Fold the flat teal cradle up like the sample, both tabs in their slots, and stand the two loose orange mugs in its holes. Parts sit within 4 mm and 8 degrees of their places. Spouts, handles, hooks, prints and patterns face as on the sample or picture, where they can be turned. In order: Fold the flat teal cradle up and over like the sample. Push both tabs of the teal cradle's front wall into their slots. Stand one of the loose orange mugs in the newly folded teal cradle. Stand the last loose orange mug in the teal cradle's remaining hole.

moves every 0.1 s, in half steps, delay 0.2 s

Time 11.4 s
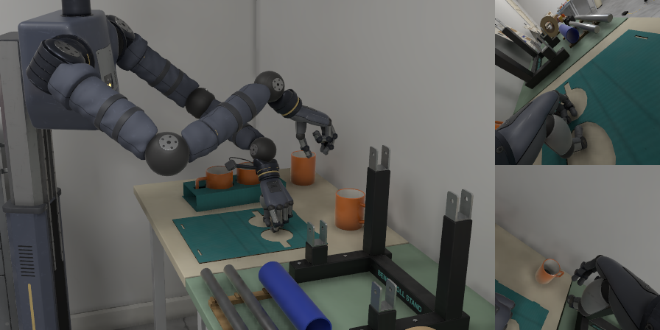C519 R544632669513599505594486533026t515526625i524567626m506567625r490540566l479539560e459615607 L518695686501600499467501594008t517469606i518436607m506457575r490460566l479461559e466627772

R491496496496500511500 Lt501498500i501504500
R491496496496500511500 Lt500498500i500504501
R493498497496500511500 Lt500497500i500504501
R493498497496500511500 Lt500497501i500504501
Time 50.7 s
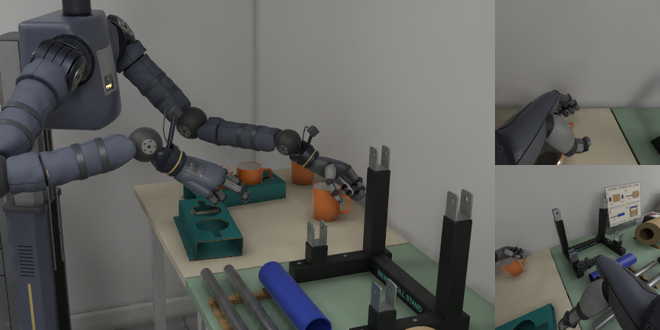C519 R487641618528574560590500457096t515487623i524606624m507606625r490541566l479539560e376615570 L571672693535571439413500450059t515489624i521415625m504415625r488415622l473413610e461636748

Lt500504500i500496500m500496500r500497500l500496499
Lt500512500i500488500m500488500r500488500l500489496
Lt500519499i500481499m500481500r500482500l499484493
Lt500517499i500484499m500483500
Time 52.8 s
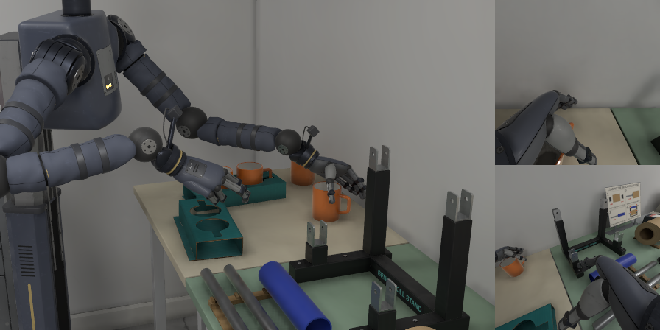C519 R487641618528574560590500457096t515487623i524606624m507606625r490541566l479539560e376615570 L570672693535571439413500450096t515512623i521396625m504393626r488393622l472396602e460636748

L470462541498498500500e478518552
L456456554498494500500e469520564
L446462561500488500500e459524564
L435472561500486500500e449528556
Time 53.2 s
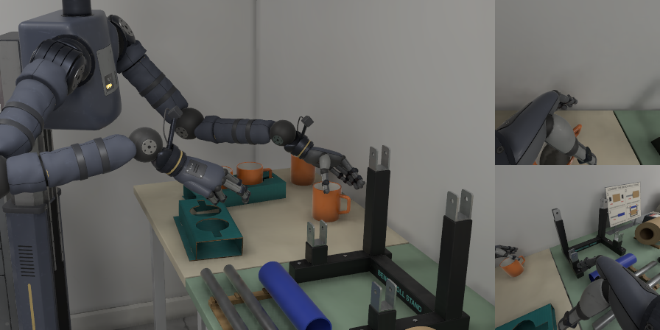C519 R487641618528574561590500457096t515487623i524606624m507606625r490541566l479539560e376615570 L565664702537570439414500448096t515512623i521396625m504393626r488393622l472396602e456640759

L433480557500484500500e443530547
L438482554500484500500
R500500500 L454488541500488500500
L471492527500492500500
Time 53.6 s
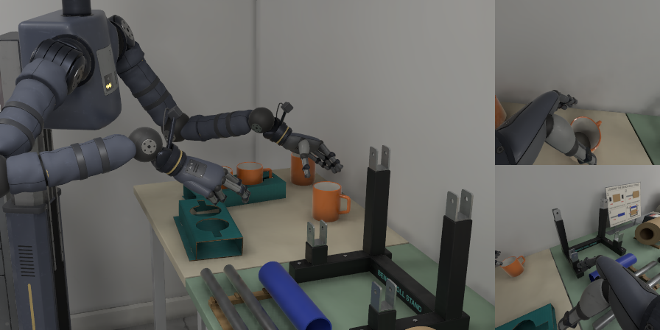C519 R487641618528574561590500457096t515487623i524606624m507606625r490541566l479539560e376615570 L551659715544571444421500439096t515512623i521396625m504393626r488393622l472396602e444646769

L488498513
hold
L500500500
hold
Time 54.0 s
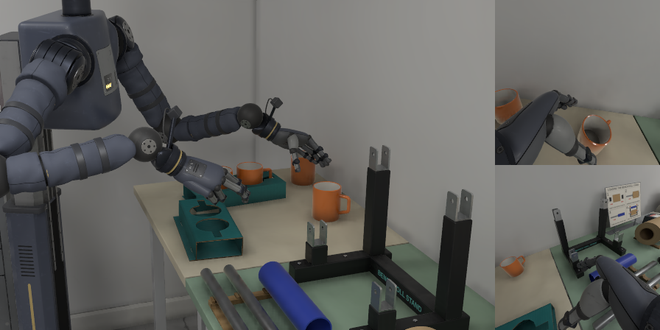C519 R487641618528574560590500457096t515487623i524606624m507606625r490541566l479539560e376615570 L547658718546571446423500436096t515512623i521396625m504393626r488393622l472396602e441647771

hold
hold
hold
hold
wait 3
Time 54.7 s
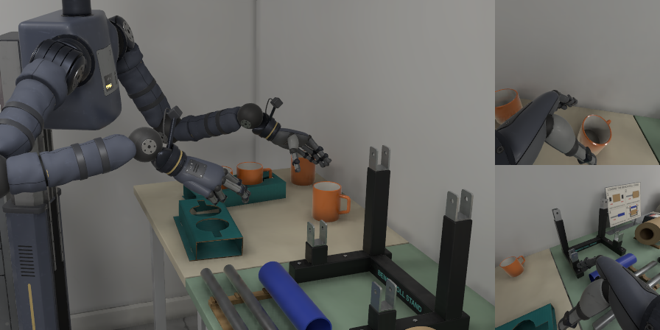C519 R487641618528574560590500457096t515487623i524606624m507606625r490541566l479539560e376615570 L547658718546571446423500436096t515512623i521396625m504393626r488393622l472396602e441647771

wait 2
L505508493t500497501i500501500m500503500r500503500l500502501
L511518485
L520532477
L526540470
L526540470
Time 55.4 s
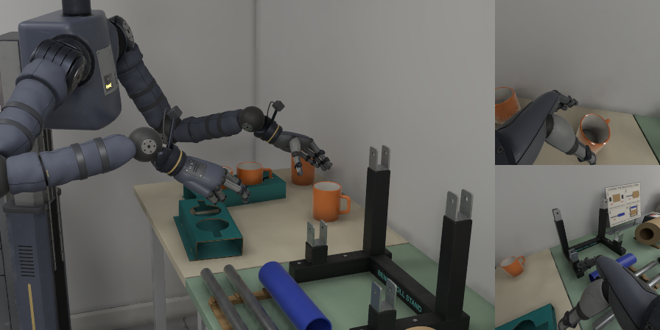C519 R487641618528574560590500457096t515487623i524606624m507606625r490541566l479539560e376615570 L550662715545571446423500436096t515510624i521401626m504396626r488396622l472398603e442647768

L523536473e517496474
L518530478e520490490
L515520483t500495501i500499499m500503500r500504500e520488500
L510514490t500487501i500507499m500511500r500511500l500506503e515492501
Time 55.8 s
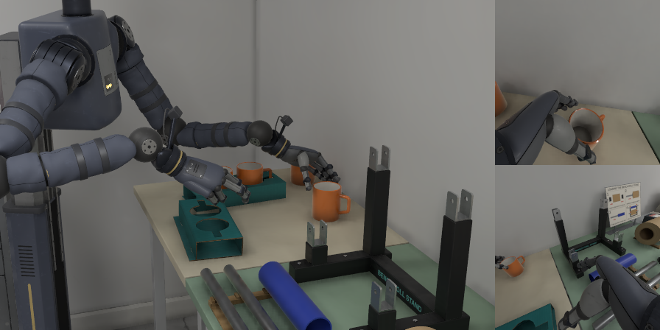C519 R487641618528574560590500457096t515487623i524606624m507606625r490541566l479539560e376615570 L555670709545571446423500436095t515509624i521401626m504396626r488396622l472398603e446646763

L507510494t500488500m500511500r500511500e507496496
Lt500491499i500506498m500511499r500511500
Lt500505500i500503500m500510500r500504500l500506503
Lt500492501m500501500
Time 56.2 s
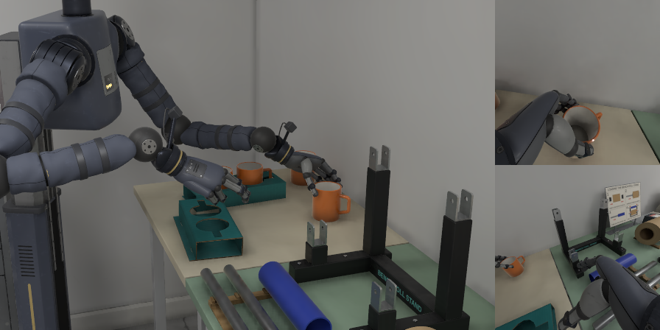C519 R487641618528574560590500457096t515487623i524606624m507606625r490541566l479539560e376615570 L556672707545571446423500436075t515498624i521408625m504408625r488409622l472403606e448645762

Lt501478500i500507501m500501500
Lt501467498i500511501m500502500
Lt501472498i500513500m500506499
L500500500i500518499m500510499r500502500l500502501
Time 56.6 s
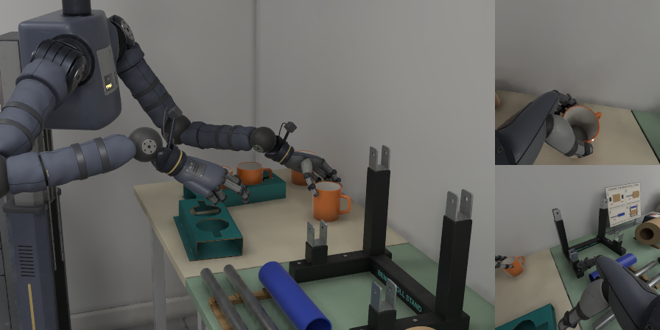C519 R487641618528574560590500457096t515487623i524606624m507606625r490541566l479539560e376615570 L556672707545571446423500436072t515495625i521408626m504407625r488410622l472408608e448645762

Lm500511499
Lt502474497i499518500
Lr500504500
hold
L500494500
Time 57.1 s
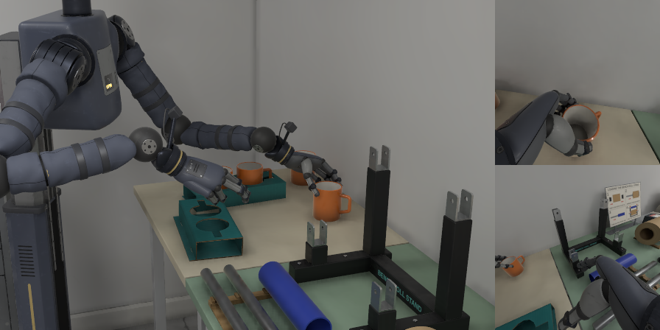C519 R487641618528574560590500457096t515487623i524606624m507606625r490541566l479539560e376615570 L556672707545571446423500436072t515495625i521408625m504408625r488412622l472410609e448645762

L498484500
L491470498500502500500
L482458492500506500500
L463448479500510500500
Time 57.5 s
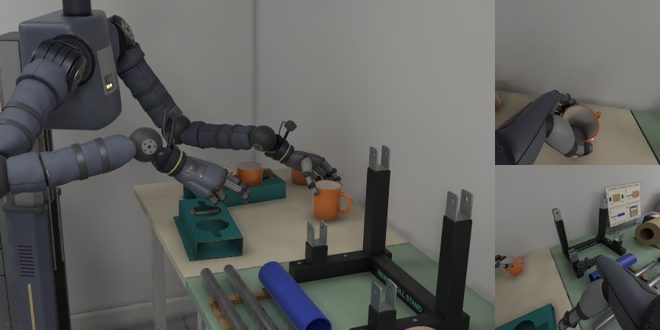C519 R487641618528574560590500457096t515487623i524606624m507606625r490541566l479539560e376615570 L556669707545571446423500436072t515495625i520408625m503408625r488412622l472410609e448645763

L447444471500514500500
L435450465498518500500e485504524
L428456462500520500500e483504524
L423468457500522500500e479506519
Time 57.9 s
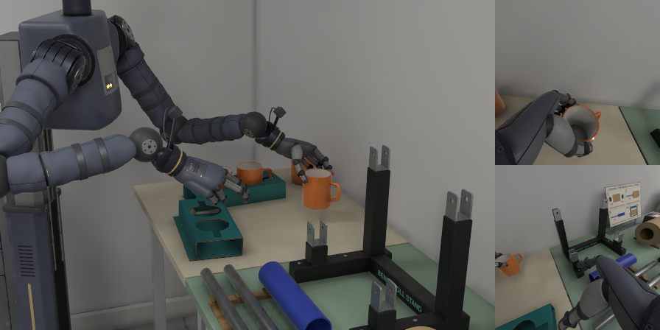C519 R487641618528574561590500457096t515487623i524606624m507606625r490541566l479539560e376615570 L545659701539571441417500444072t515495625i520409625m503408625r488412622l472410609e445646766

L421480456500522500500e477508517
L419490454500524500500
L416494453498524500500
L416496453498524500500
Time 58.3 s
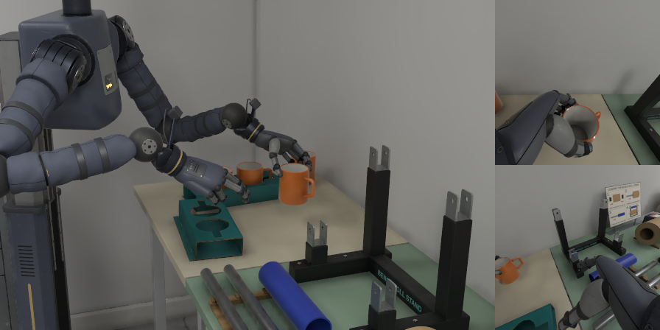C519 R487641618528574560590500457096t515487623i524606624m507606625r490541566l479539560e376615570 L528654692529571436409500459072t515495625i520409625m503408625r488412622l472410609e440648770

L417498455500524500500
L417498455500524500500e479506509
L419498454500524500500e483506508
L421500456500522500500e484506501
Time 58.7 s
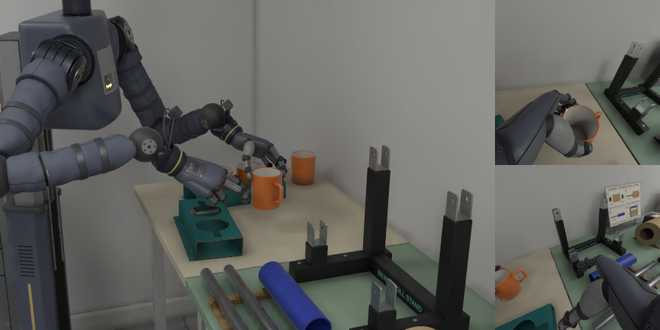C519 R487641618528574560590500457096t515487623i524606624m507606625r490541566l479539560e376615570 L509654681518571432403500475072t515495625i520409625m503408625r488412622l472410609e434650771

L423500457500522500500e483506498
L430502460500520500500e485506495
L435502463500518500500e489506494
L441504466502516500500
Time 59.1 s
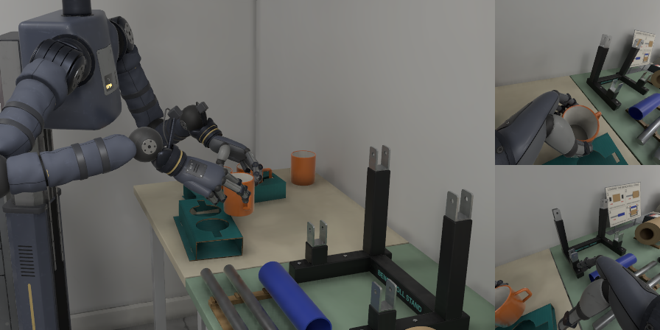C519 R487641618528574560590500457096t515487623i524606624m507606625r490541566l479539560e376615570 L492654672507571430400500491072t515495625i520409625m503408625r488413622l472410609e431651771

L449504470502516502500
L461502480502512502500
L475500487500508500500
L489500494
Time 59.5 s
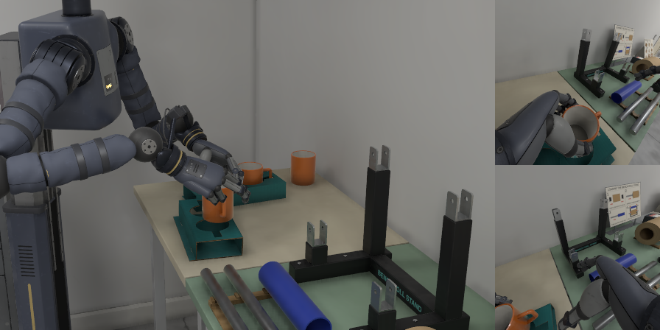C519 R487641618528574560590500457096t515487623i524606624m507606625r490541566l479539560e376615570 L480655665499572431400500502072t515495625i520409625m503408625r488413622l472410609e429652769

hold
hold
hold
L500504500t500473498m501509500
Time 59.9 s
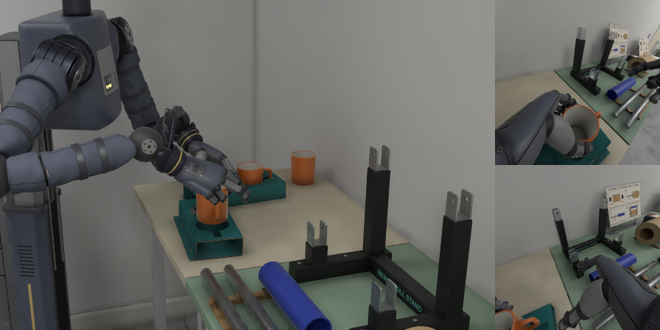C519 R487641618528574560590500457096t515487623i524606624m507606625r490541566l479539560e376615570 L479656665498572431400500504072t515495625i520409625m503408625r488413622l472410609e428653769

L498510500498500500500
L498516502496500501500
L498520502
L498522502
L498522500t503472497i500516500
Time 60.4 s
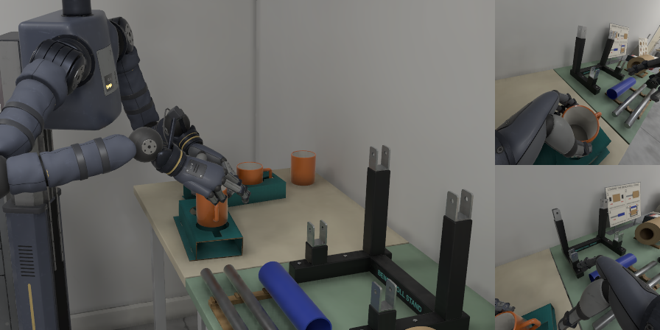C519 R487641618528574560590500457096t515487623i524606624m507606625r490541566l479539560e376615570 L479658665497571430400500504072t514495625i520409626m504408625r488412622l472410609e426653770

L498524500e491500506
L498528500500498500500e491500506
L498530500
L498528500
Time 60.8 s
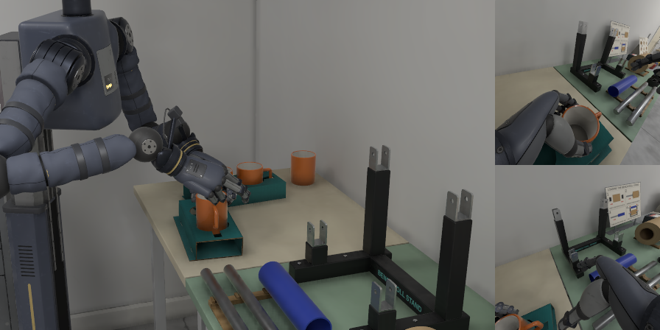C519 R487641618528574560590500457096t515487623i524606624m507606625r490541566l479539560e376615570 L479664665497571430400500503072t514495625i521409626m504408625r488413622l472410609e424653771

L500524500
L500518500
L500512500
L500506502
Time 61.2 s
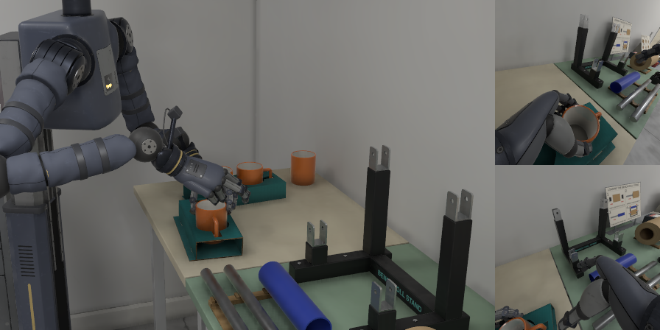C519 R487641618528574560590500457096t515487623i524606624m507606625r490541566l479539560e376615570 L478670664498571430400500503072t514495625i521409626m504408625r488413622l472410609e422653772

hold
hold
hold
L500500500t501486500i500508501m500504500r500501500
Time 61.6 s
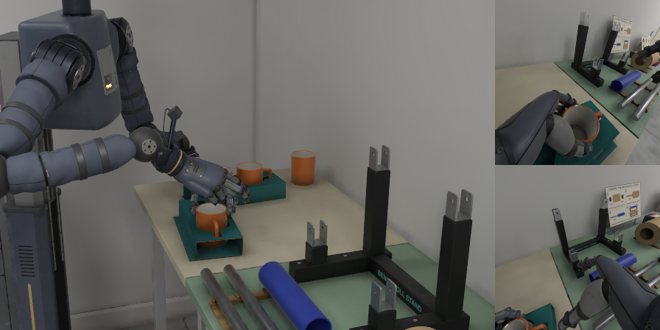C519 R487641618528574560590500457096t515487623i524606624m507606625r490541566l479539560e376615570 L479671664498571430400500503073t515496625i521408626m504408625r488412622l472410609e422654772

Lt499500500i499500500m500501500r499500500
Lt500501500i500499500m500499500r500498500l500499499
Lt500502500i500497500m500497500r500497500l500497499
Lt500503500i500496500m500496500r501496500l500495498
Lt500509500i500493500m500492500r500489500l500492497
Lt500511499m500492500r500487500l500492496
Li500495500
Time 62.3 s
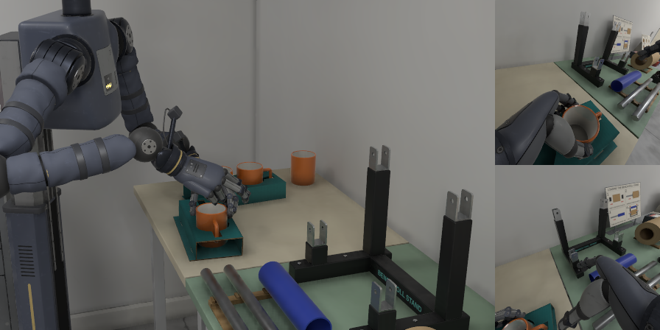C519 R487641618528574560590500457096t515487623i524606624m507606625r490541566l479539560e376615570 L478671664498571430400500503081t514500625i521404626m504404625r488408622l472407608e422654772

Ll500495497
hold
hold
hold
Lt501500500
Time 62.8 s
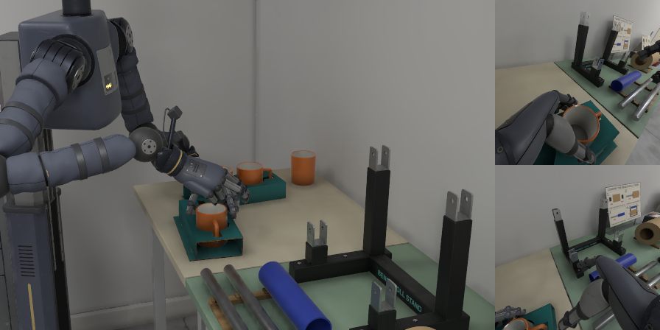C519 R487641618528574560590500457096t515487623i524606624m507606625r490541566l479539560e376615570 L478671665498571430400500503096t515510624i521397625m504397625r487397622l473401605e422654772

hold
L499496504
L500490508
L499482516
L501470524
L502458536t500503499i500497499m500496500r500497500l499494497
L502448547e516480546
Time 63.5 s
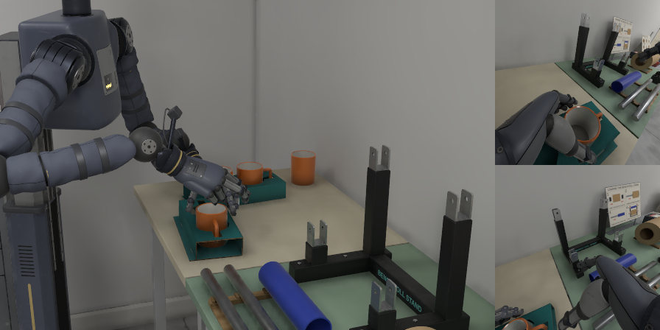C519 R487641618528574560590500457096t515487623i524606624m507606625r490541566l479539560e376615570 L478669667498571430400500503096t515509624i521397625m504397625r487397622l473401605e422653775

L509450559e518474555
L519460571500496500500r500499500e512472563
L531476579500492500500e505468569
L539490586498492500500
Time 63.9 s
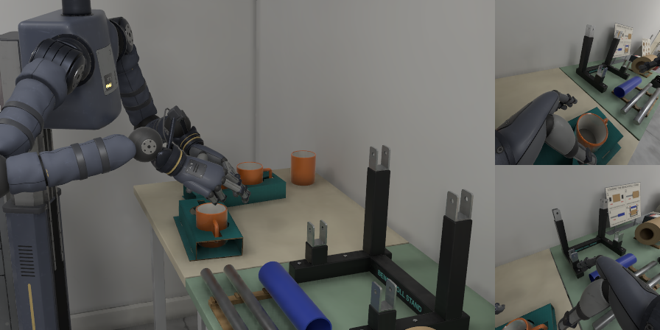C519 R487641618528574560590500457096t515487623i524606624m507606625r490541566l479539560e376615570 L480658678498571430400500502096t515512623i521395624m504393626r487394622l472395602e425648786

L544498589500490500500
L544502589500490500500
L544502589500490500500
L546502588500490500500e493448563
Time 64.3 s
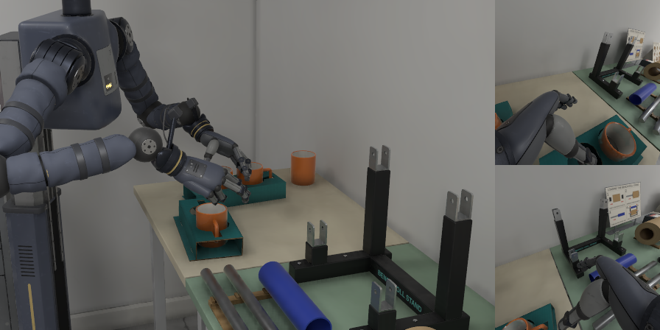C519 R487641618528574560590500457096t515487623i524606624m507606625r490541566l479539560e376615570 L489656697504571430400500495096t515512623i521394624m504393625r487393622l472395602e424639801

L546502588500490500500e494446559
L546502588500488500500e493446553
L546502590500488500500
L546502590500490500500
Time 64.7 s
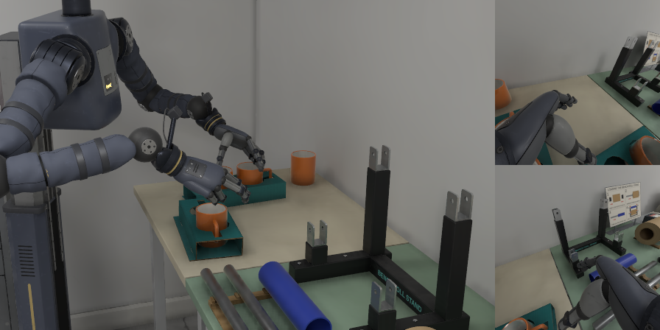C519 R487641618528574560590500457096t515487623i524606624m507606625r490541566l479539560e376615570 L499656716509571430401500488096t515512623i521394624m504393625r487393622l472395602e422627814

L546504588500490500500
L546502588500488500500
L544502589500488500500
L544502589502490500500
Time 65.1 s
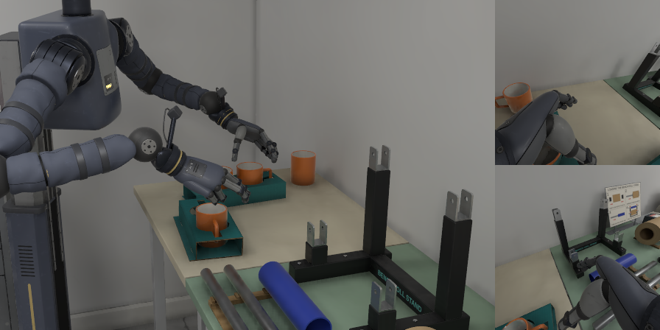C519 R487641618528574560590500457096t515487623i524606624m507606625r490541566l479539560e376615570 L509657736514570430402500480096t515512623i521394624m504393625r487393622l472395602e421616822

L546502588502490500500
L546502588500490500500
L546502588500488500500
L546502588500488500500
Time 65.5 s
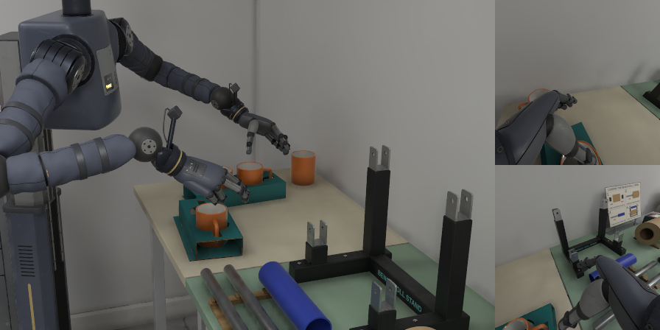C519 R487641618528574560590500457096t515487623i524606624m507606625r490541566l479539560e376615570 L519657755520571432404500472096t515512623i521394624m504393625r487393622l472395602e422606827

L546502588500490500500
L546500588500490500500
L543500587500490500500
L542502583500490500500e518482500
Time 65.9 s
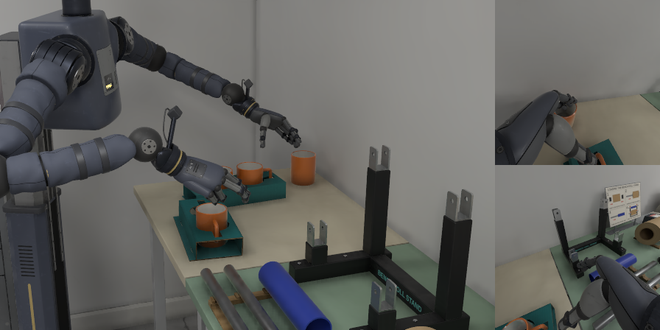C519 R487641618528574560590500457096t515487623i524606624m507606625r490541566l479539560e376615570 L530658775525571434406500465096t515512623i521394624m504393625r487393622l472395602e425599828

L535502568500490500500
L525502548
L512502526502498500500
L504498511
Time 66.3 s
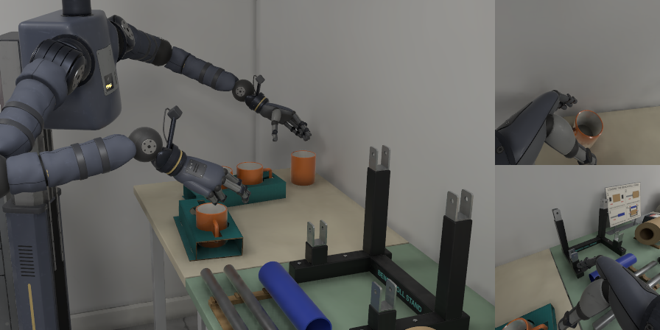C519 R487641618528574560590500457096t515487623i524606624m507606625r490541566l479539560e376615570 L538658791529570435409499458096t515512623i521394624m504393625r487393622l472395602e428598828

L500498502500498500500
L500500500
hold
hold
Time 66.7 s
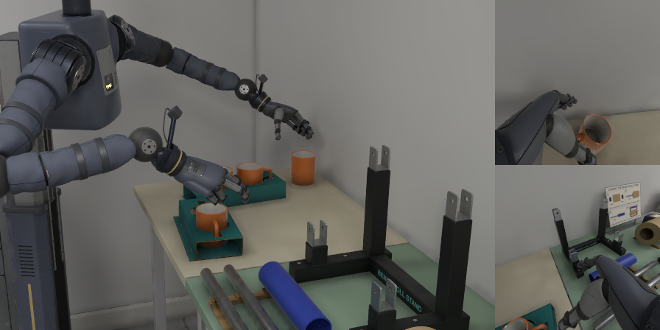C519 R487641618528574560590500457096t515487623i524606624m507606625r490541566l479539560e376615570 L539658793530571436410500457096t515512623i521394624m504393625r487393622l472395602e428598828

hold
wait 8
L505508493t500497501i500502501m500503500r500503500l500502501
L509518484
L514530472
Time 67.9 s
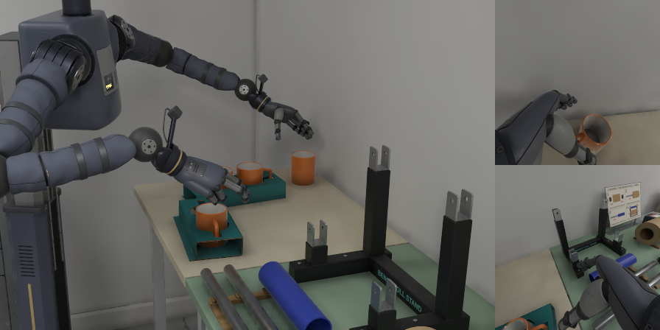C519 R487641618528574560590500457096t515487623i524606624m507606625r490541566l479539560e376615570 L539658793530571436410500457096t515512623i521394624m504393625r487393622l472395602e429599827

L519538465
L518542461
L515538466
L513530473
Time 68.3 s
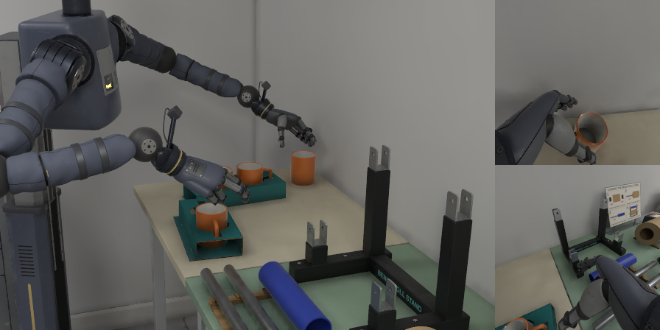C519 R487641618528574560590500457096t515487623i524606624m507606625r490541566l479539560e376615570 L543665786530571436410500457096t515510624i521397625m504396625r487396622l472397603e433606823

L510522481t500493501i500503500m500504500r500504500l500501501
L507516486t500485501i500511500m500512500r500511500l500507504
L505510493m500512500r500511500
L501506496t500490500i501507499m500512500r500511500l500509504
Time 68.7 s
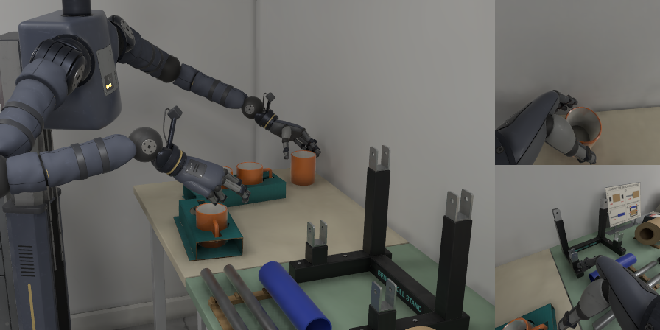C519 R487641618528574560590500457096t515487623i524606624m507606625r490541566l479539560e376615570 L545671781530571436410500457090t515505624i520401626m504399625r487399622l472398603e436611820

Lt499497500i500497500m501500500r500503500l500505502
L500500500t499486501i500504502m500502500
Lt500474499i499511501m500505499
Lt501471498i500513501m500508500
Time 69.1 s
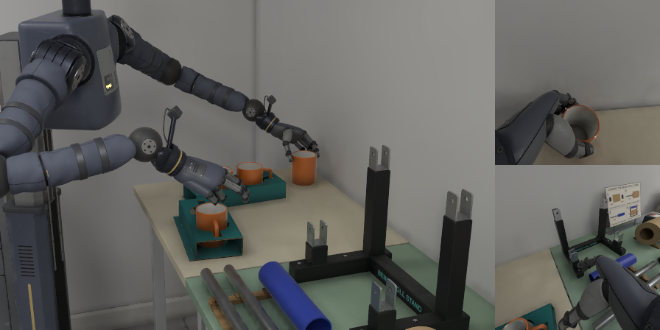C519 R487641618528574560590500457096t515487623i524606624m507606625r490541566l479539560e376615570 L546672780530571436410500457076t516498624i521406626m504407625r487410622l472408608e436612819

Li500514500m500511499r500501500
Lt501473497i500515500r500502500l500501500
hold
Lt500473497
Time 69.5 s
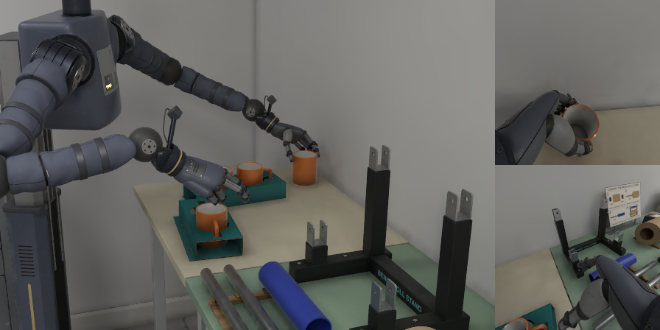C519 R487641618528574560590500457096t515487623i524606624m507606625r490541566l479539560e376615570 L546672780530571436410500457073t516494625i521406626m504406625r487409622l472408608e436612819

Lr500504500
hold
L500492500
L500482500
L498460498
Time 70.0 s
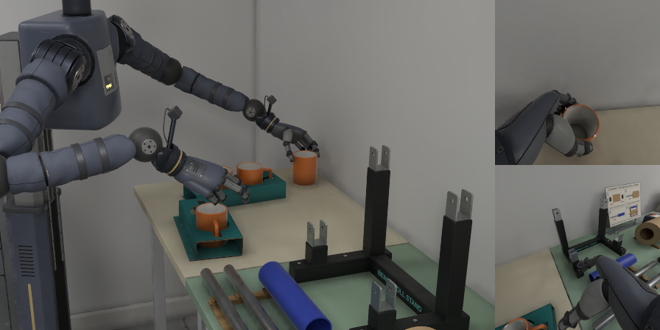C519 R487641618528574560590500457096t515487623i524606624m507606625r490541566l479539560e376615570 L546672780530571436410499457073t515495625i521407626m503407625r487411622l472409608e436611819

L497440497
L494418493
L490406490
L484408481500502500500
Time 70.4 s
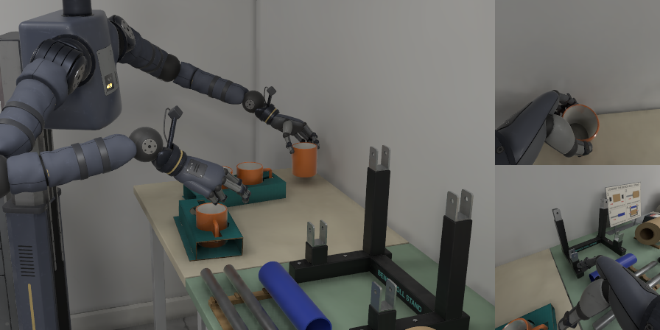C519 R487641618528574560590500457096t515487623i524606624m507606625r490541566l479539560e376615570 L545660779530571436410500457073t515495625i521407626m503407625r487411622l472409608e434607822

L475422471500504500500
L463446453500504500500
L449472435500504500500
L441488425500506498500
